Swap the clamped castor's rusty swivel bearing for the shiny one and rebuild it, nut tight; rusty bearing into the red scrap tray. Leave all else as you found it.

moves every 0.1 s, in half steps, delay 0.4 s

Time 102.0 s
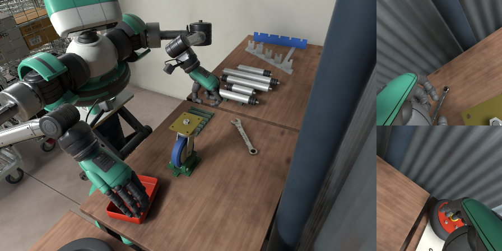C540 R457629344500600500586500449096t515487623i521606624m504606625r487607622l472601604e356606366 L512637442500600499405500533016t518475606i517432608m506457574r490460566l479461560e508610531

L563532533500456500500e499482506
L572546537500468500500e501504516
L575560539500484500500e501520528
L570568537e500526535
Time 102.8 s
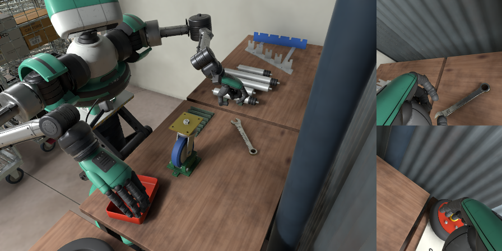C540 R457629344500600500586500449096t515487623i521606624m504606625r487607622l472601604e356606366 L537650454499600499402499479016t518475606i517432608m506457574r490460566l479461560e508605535

L516576509
L507576505
L502574502
L500568500500500500500
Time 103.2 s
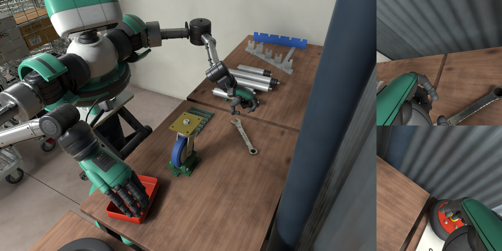C540 R457629344500600500586500449096t515487623i521606624m504606625r487607622l472601604e356606366 L547667460500600500402500479016t518475606i517432608m506457574r490460566l479461560e507612539

L498550498
L498532498
L498514500
hold
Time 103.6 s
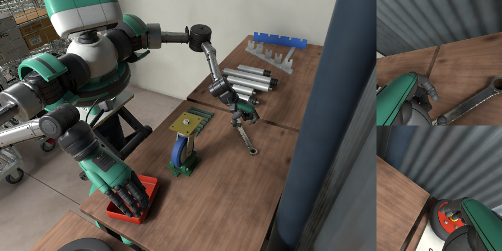C540 R457629344500600500586500449096t515487623i521606624m504606625r487607622l472601604e356606366 L548681460500600500402500479016t518475606i517432608m506457574r490460566l479461560e507618539

hold
hold
hold
hold
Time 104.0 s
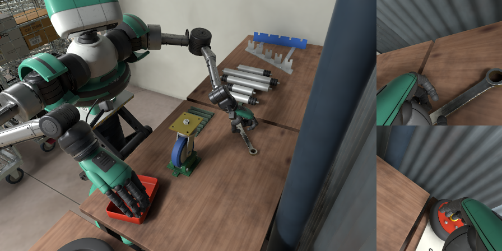C540 R457629344500600500586500449096t515487623i521606624m504606625r487607622l472601604e356606366 L548687460500600500402500479016t518475606i517432608m506457574r490460566l479461560e506621538

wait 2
L500500500
L502502498
L502506498
L502508498
L502508498
L501506496
L501506496
L502506498
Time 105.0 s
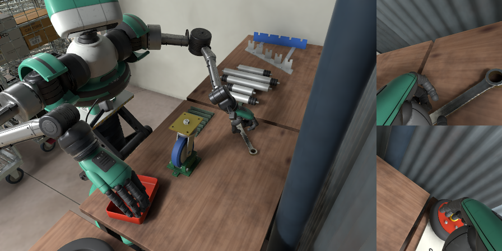C540 R457629344500600500586500449096t515487623i521606624m504606625r487607622l472601604e356606366 L549688460500600500402500479016t518475606i517432608m506457574r490460566l479461560e506622537

L502508498
L502508498
L500510500
L500510500
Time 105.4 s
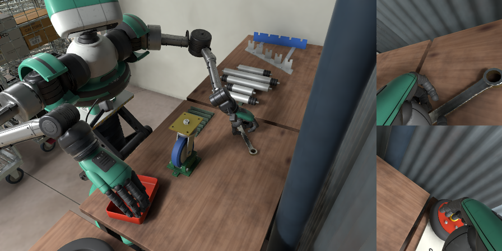C540 R457629344500600500586500449096t515487623i521606624m504606625r487607622l472601604e356606366 L549690459500600500402500479016t518475606i517432608m506457574r490460566l479461560e506623536

L500512500
L500510500
L500498500
L498498500i499499501
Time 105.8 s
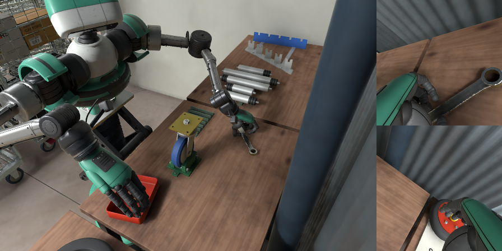C540 R457629344500600500586500449096t515487623i521606624m504606625r487607622l472601604e356606366 L549691459500600500402500479016t518475606i517432608m506457574r490460566l479461560e506623535

Lt499500501
hold
hold
hold
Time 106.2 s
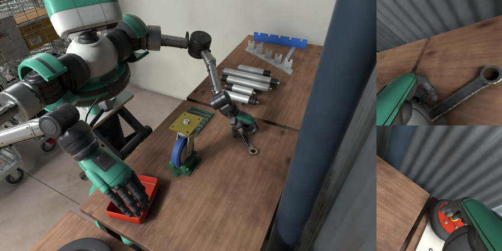C540 R457629344500600500586500449096t515487623i521606624m504606625r487607622l472601604e356606366 L549693459500600499402500479016t518475606i517432607m506457574r490460566l479461560e506624535

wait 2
L500498502
L500496502t500497500i500502501
Lt501495499i501505500
Li501505500
Li501505500
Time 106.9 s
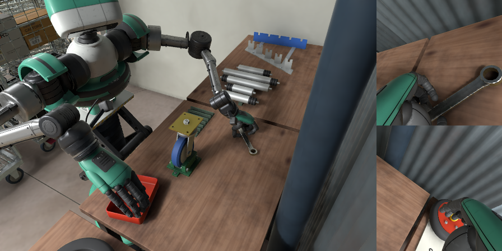C540 R457629344500600500586500449096t515487623i521606624m504606625r487607622l472601604e356606366 L549692459500600500402500479016t517475607i517431607m506457574r490460566l479461560e506624535

Lt500498500i500505500
Li500505500
Lt500502500i500501499
Lt501494497i502507496m500500498r500500499l500499499
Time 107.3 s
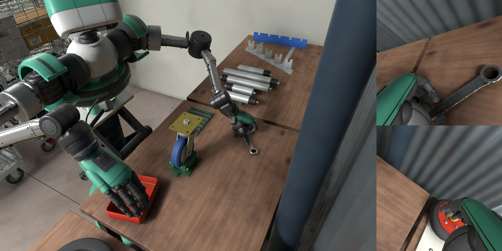C540 R457629344500600500586500449096t515487623i521606624m504606625r487607622l472601604e356606366 L549692459500600500402500479009t518470606i518437608m506457574r490460566l479461560e506624535

Lt502486493i503513492m500500497r500500497l500500497
Lt502483492i503515491m500500497
Li502516490m500500497r500500497l501500497
Lt501481490i503519489m500500497r500500497
Li504520488m500500497l501499498
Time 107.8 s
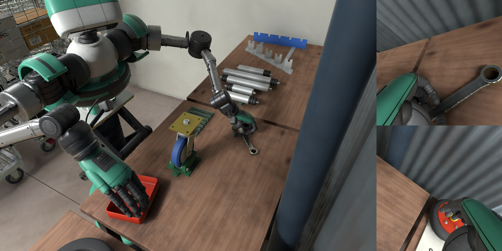C540 R457629344500600500586500449096t515487623i521606624m504606625r487607622l472601604e356606366 L549692459500600500402500479007t518470606i519439608m506457573r490459565l479461559e506624535

Lt501481489m500500497r500500497l500500498
hold
Lm500500497r500499497l500500498
hold
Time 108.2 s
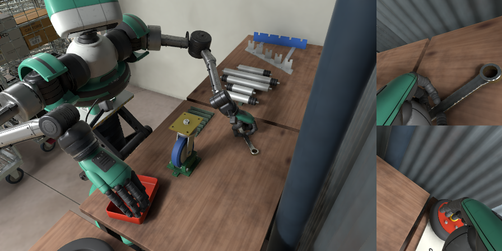C540 R457629344500600500586500449096t515487623i521606624m504606625r487607622l472601604e356606366 L549692459500600499402500479006t518469607i519439608m506457569r490460561l479461556e506624535

hold
Lm500499498r499499499l500499499
hold
hold
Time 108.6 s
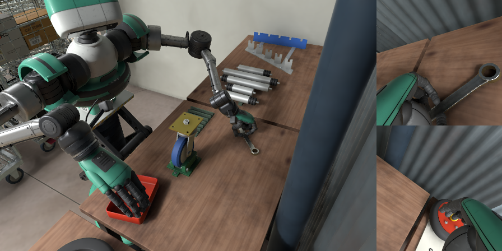C540 R457629344500600500586500449096t515487623i521606624m504606625r487607622l472601604e356606366 L549692459500600499402500479006t518469607i518439609m506457566r491459558l479460553e506624535

Rt500506501i500497501m500498500r500499500l500498501 L500500500m500499499r500499499l500499499
Rt500511501i500488501m500493500r500493500l500493503 L500498500
Rt500515501i500484501m500488500r500488500l500490505 L500494500
Rt500514500i500487500m500488500r500489500l500488503 L500488500
Rt499513500i500488500m500488500r500488500l500488501 L500478500
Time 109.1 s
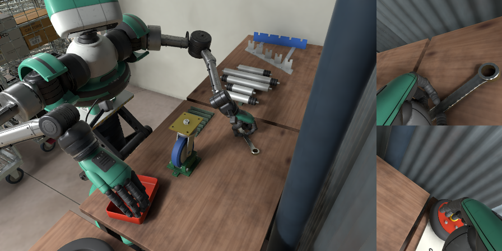C540 R457629344500600500586500449096t515489623i521605624m504605625r487607622l473600604e356606366 L549692459500600499402500479007t518469607i518439609m506455563r490458557l478459552e506624535

Rt499513500i500487500m500488500r500488500l500488500 L500470500
Rt500513500i500487500m500488500r500488500l499496500 L500448500
Rt500505500i500495500m500488500r500488500l499496500 L500428500
Rt500502500i500496500m500495500r500490500 L500408498e505460505
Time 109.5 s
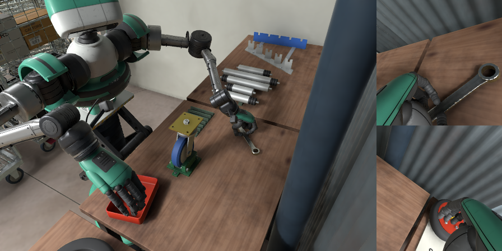C540 R457629344500600500586500449070t515505624i521588625m504592625r487594622l473586609e356606366 L549690459500600500402500479007t519469607i518439609m506455563r490457556l478459551e506623536

Rt500502500m500495500r500495500 L500396500
Rt500503500r500497500 L500390500
Rt500503500i500498500m500498500 L502390500
Rt500501500i500500501m500499500 L502390498e501456496
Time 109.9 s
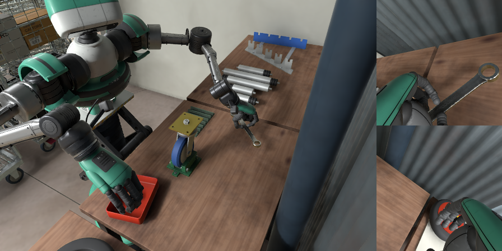C540 R457629344500600500586500449044t515517624i521575625m504577625r487578622l472577609e356606366 L549678459500600499402500479007t519469607i518439609m506455563r490457556l478459551e507620537

Rt500503500i500498500m500499500 L500390498502500500500e500452492
Rt500501500i500501500 L498390498t500480487e499454486
L493396493500504500500e498460488
Rt500499500i500501500 L469416477500512500500e497466484
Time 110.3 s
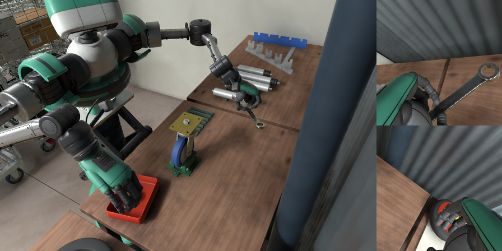C540 R457629344500600500586500449038t515520624i521573626m504574625r487574622l472576609e356606366 L549652459500600499402500479007t519469607i518440609m506455563r490457556l478459551e507609538

L443446460500522502500e498478480
L424476445500530502500e499490476
L415500439500532500500e501500471
L413510437500534500500e500502469
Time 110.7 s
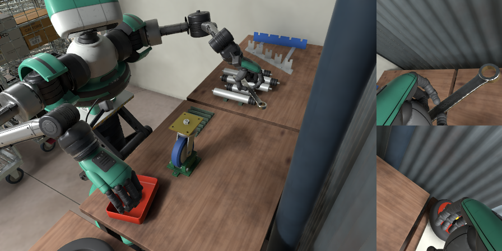C540 R457629344500600500586500449037t515521624i521573626m504573625r487574622l472576609e356606366 L548632458500600499402500481007t518469607i518439609m506455563r490457556l478459551e507602536

L411512438500534500500e500504467
L411510438500534500500e498502460
L411512438500534502500e496498458
L413510437498534502500
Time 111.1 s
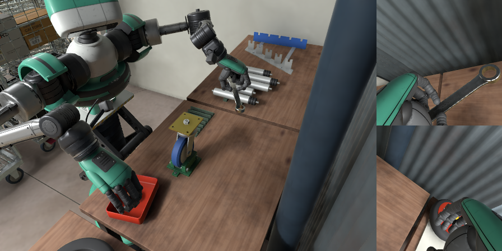C540 R457629344500600500586500449038t515520624i521573626m504573625r487574622l472576609e356606366 L529629444500600500400500506007t518469607i518439609m506455563r490457556l478459551e507599529

L413508439498534500500
L416512443500532500500
L425512447500530502500
L443522460498522502500
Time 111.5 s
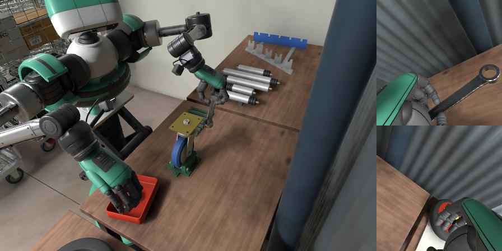C540 R457628344500600500586500449038t515520624i521573626m504573625r487574622l472576609e356606366 L510631430500600500405500531007t518469607i518439609m506455563r490457556l478459551e506599520

L465534476498514500500
L484544491e502516498
L496546499e502514502
L500538502
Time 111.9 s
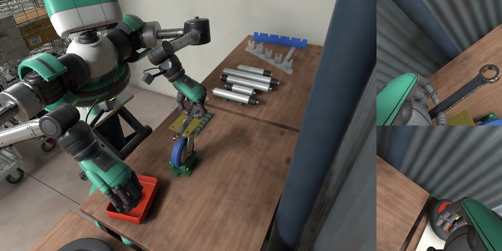C540 R457629344500600500586500449038t515520624i521573626m504573625r487574622l472576609e356606366 L494635419500600501414499550007t518469607i518439609m506455563r490457556l478459551e504601511

L500530502
L500524500
L500516500
L500506500
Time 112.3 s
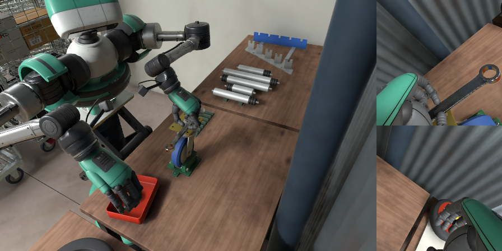C540 R457629344500600500586500449038t515520624i521573626m504573625r487574622l472576609e356606366 L492645418500600500415500553007t518469607i518439609m506455563r490457556l478459551e505604510

hold
hold
hold
L502498498
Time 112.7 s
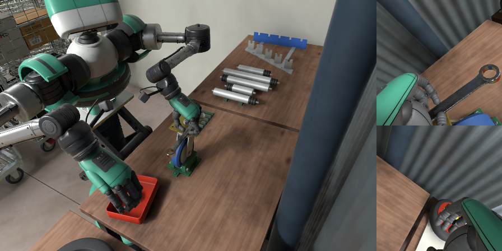C540 R457629344500600500586500449038t515520624i521573626m504573625r487574622l472576609e356606366 L493648418500600500415500553007t518469607i518439609m506455563r490457556l478459551e505606510

L503498493t500485491i503516491
Lt500494497i501506497
Lt500501500i498500500
Lt501502500i497498499
Lt501503500i499497500
Lt500503500
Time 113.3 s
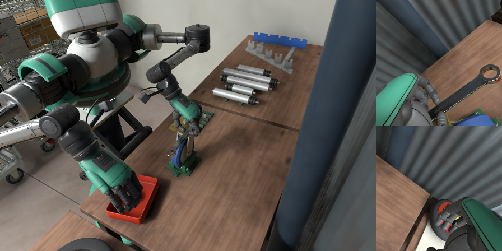C540 R457629344500600500586500449038t515520624i521573626m504573625r487574622l472576609e356606366 L493648417500600500415500553006t517468607i521439609m506455563r490457556l478459551e505606509

Lt499505500i499494499m500501505r500500503l500501501
Lt499503500m500502507r500501504l501502505
Li500497499m500502508r500502507l500501504
Lm500500506l500501503
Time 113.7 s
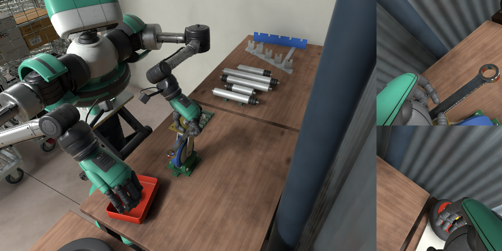C540 R457629344500600500586500449038t515520624i521573626m504573625r487574622l472576609e356606366 L493648417500600500415500553010t518471607i518437609m506455563r490457556l478459551e505606510

R500500502 L500496500t500499499m500499504r500499503l500500502
R504500509 L500488500r500500502
R510500520500498500500 L500480500m500500501r500500502l501500502
R520502541502496500500 L500468500m500500501
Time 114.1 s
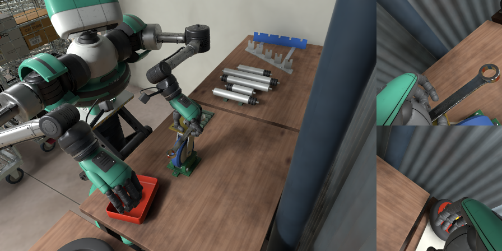C540 R457629344500600500586500449038t515520624i521573626m504573625r487574622l472576609e356606366 L493648417500600500415500553015t517475607i517432608m506457570r490459561l478460555e505606510

R528506562504496497500 L503458504t499503500i499497500r500501501l500500502
R535508579504496497500 L512452520500504500500t499508501i499492500
R542508590504494497500 L522452543500508500500t498512505i498487505l500500501e512482553
R545508595504494497500 L535464567500512500500t498515512i499484513e515488581
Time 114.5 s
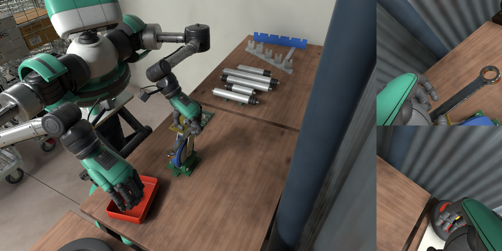C540 R458629346500600500586500449038t515520624i521573626m504573625r487574622l472576609e356606366 L493646417500600500415500553015t517474606i517432608m506456574r490459565l478460557e504605509

R547508597504494497500 L545480585500514502500t499513515i499487515e513498601
R547508595504494497500 L548488593500516502500i500493509
R544508593504494497500 L550488592500516500500
R544508593504494497500 L550488590500516500500
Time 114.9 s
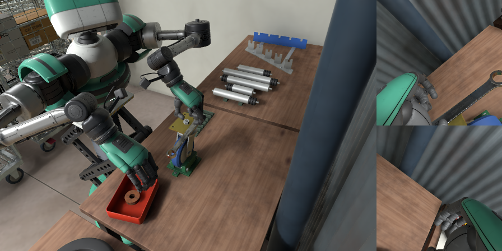C540 R466630362502600503588500453038t515520624i521573626m504573625r487574622l472576609e362606364 L495637421500600500417500555026t516481608i516424610m506456574r490460566l478461559e506602514

R544508593504494497500 L548486589500516500500t500501500
R544510589504494497500e570496503 L548486591500516500500t500502500
R540514584504496497500e569496507 L548486591502516502500
R536518572e563500508 L548488591502516502500
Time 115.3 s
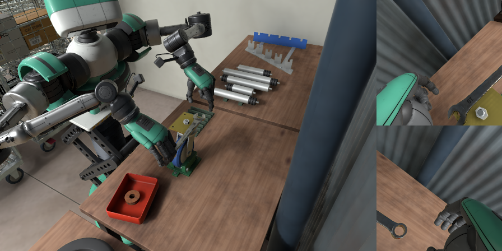C540 R477633385504600506590499457038t515520624i521573626m504573625r487574622l472576609e377606363 L507633442500600499424500565046t515494623i515410624m506456574r490460566l478461559e506604544

R532522561502498498500 L550486590500516500500
R528526552 L550486590500516500500
R525528546 L548486589500516500500
R519524535 L548488589502516500500
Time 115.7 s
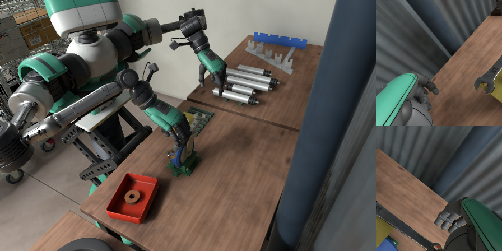C540 R485635402505600508592498460038t515520624i521573626m504573625r487574622l472576609e389606363 L516630459500600500432500573048t515496623i515410624m506456574r490460566l478461559e502606560

R514514522 L548486589502516500500
R506506511 L544488579500514500500
L537490564500510500500
L525494544500508500500
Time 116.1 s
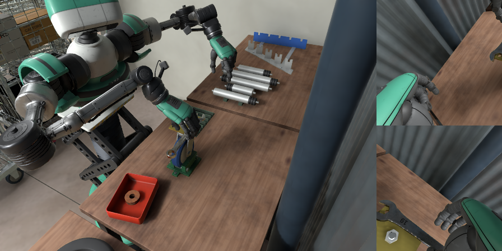C540 R492641415506599509592498461038t515520624i521573626m504573625r487574622l472576609e402607366 L528627481500600500442500581048t515496623i515410624m506456574r490460566l478461559e490607579

L513496528
L507498513502502500500
hold
hold
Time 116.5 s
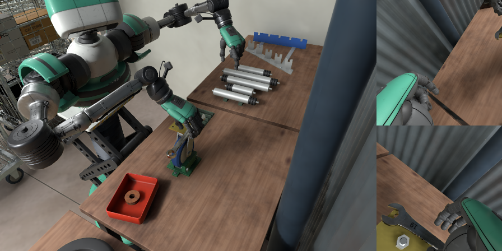C540 R493642417506599509592498461038t515520624i521573626m504573625r487574622l472576609e403608367 L536625497500600500450500586048t515496623i515410624m506456574r490460566l478461559e484607585

hold
hold
R500500500
R500502502500498500500
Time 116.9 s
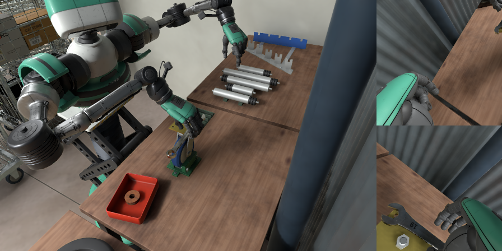C540 R493642417506599509592498461038t515520624i521573626m504573625r487574622l472576609e403608367 L538625500500600500451500587048t515496623i515410624m506456574r490460566l478461559e483607586

R503504504
R503504506500496502500
R503504507
R502504508500496500500
R501504506
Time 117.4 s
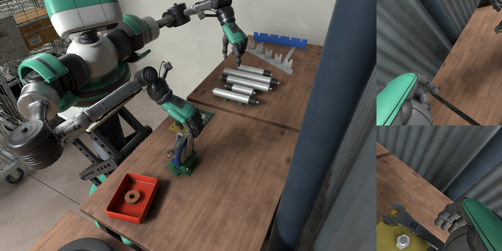C540 R494643417506599509592498462038t515520624i521573626m504573625r487574622l472576609e403608367 L538625499500600500451500587048t515496623i515410624m506456574r490460566l478461559e483607586

R500504502500498500500
R500504500
R500506500
R500506500
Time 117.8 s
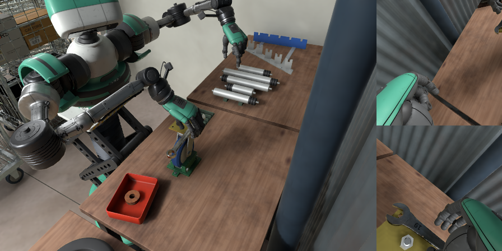C540 R494644419505599509593498464038t515520624i521573626m504573625r487574622l472576609e404608367 L538625499500600500451500587048t515496623i515410624m506456574r490460566l478461559e483607586

R500506500
R500506500
R500500500
hold
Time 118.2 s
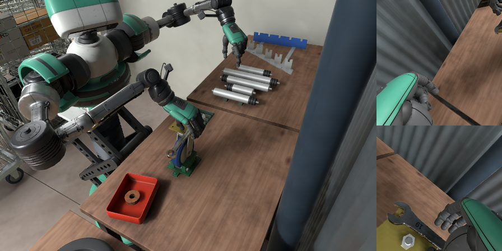C540 R494645419505599509594499465038t515520624i521573626m504573625r487574622l472576609e404609367 L537625499500600500451500587048t515496623i515410624m506456574r490460566l478461559e483607586

hold
hold
hold
hold
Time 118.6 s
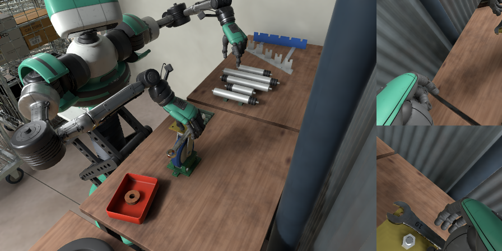C540 R494645419505599509594499465037t515521624i521573626m504573625r487574622l472576609e404609367 L537625500500600500451500587048t515496623i515410624m506456574r490460566l478461559e483607586

hold
hold
R495498493t500503500i500497500m500497500r500497500l500496500
R489498486t500505500m500499500
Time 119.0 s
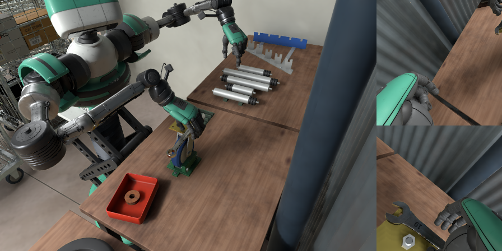C540 R494645419505599509594499465037t515521624i521573626m504573625r487574622l472576609e404609367 L537625500500600500451500587048t515496623i515410624m506456574r490460566l478461559e483607586

R486496480t501512498i500494499m500497499
R483496477t501518496i500490498m500495499
R483498477t500497500i500501500m500499500
R486504478t499491502i500504501
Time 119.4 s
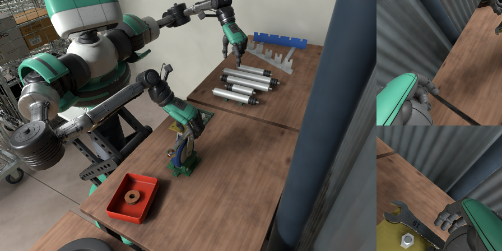C540 R493645417505599509593499465033t515523624i521571626m504571625r487571622l472573609e402609367 L538625500500600500451500587048t515496623i515410624m506456574r490460566l478461559e483607586

R491510487
R497512496
R500508500
R500502500500500498500
